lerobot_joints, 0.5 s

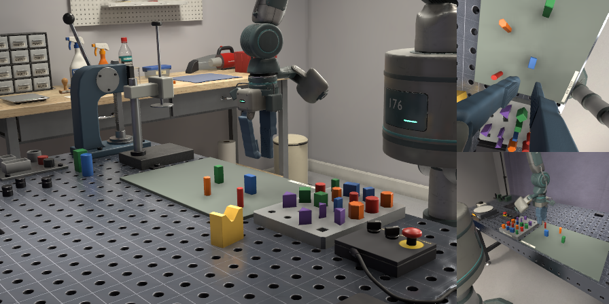R joints 4 51 110 1 19 -108, 532 -34 110, -1 1 -100, -98 -22 1, 25. Torso joints 404. Base. Camera 1148 1090 425, -41 -88 -24, -90 43 -4
{"j1.pos": 4.1, "j2.pos": 51.4, "j3.pos": 109.6, "j4.pos": 1.3, "j5.pos": 19.3, "j6.pos": -108.1, "grip.pos": 28, "t1.pos": 403.5, "forward.pos": 0.0, "left.pos": 0.0, "turn_left.pos": 0.0}

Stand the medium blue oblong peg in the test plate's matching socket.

{"j1.pos": 8.1, "j2.pos": 56.0, "j3.pos": 105.4, "j4.pos": 0.1, "j5.pos": 18.7, "j6.pos": -111.0, "grip.pos": 28, "t1.pos": 403.5, "forward.pos": -0.1, "left.pos": 0.0, "turn_left.pos": 0.0}
